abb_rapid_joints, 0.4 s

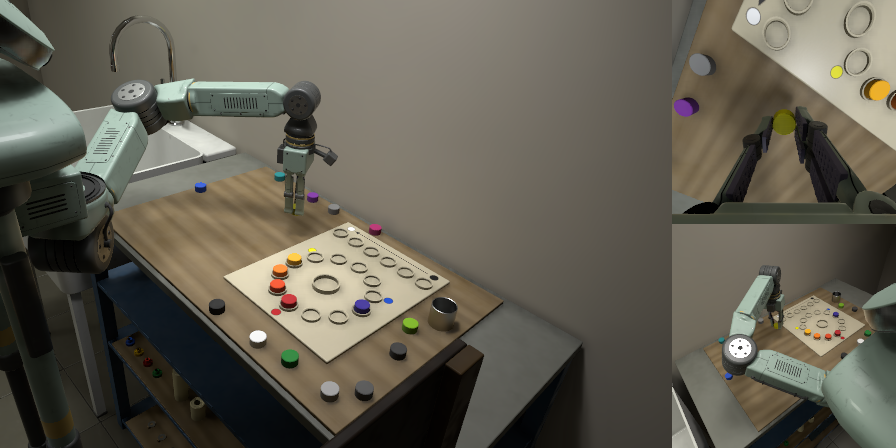R joints -47 111 78 99 67 98 0, 705 -54 86, 0 0 -100, -83 -56 0, 28. Torso joints 579. Base. Camera -28 -850 678, 64 58 -51, 71 -70 9
MoveAbsJ [-47.2,110.7,78.2,99.4,67.5,97.5,-0.1], vmax, fine, tool0;
g_MoveTo 28.1;
Set_torso [579.0];
Set_base [0.0,0.0,0.0];

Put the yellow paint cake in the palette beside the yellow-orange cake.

MoveAbsJ [-37.8,112.3,78.7,103.3,65.3,94.7,-20.9], vmax, fine, tool0;
g_MoveTo 20.4;
Set_base [0.1,0.0,0.0];
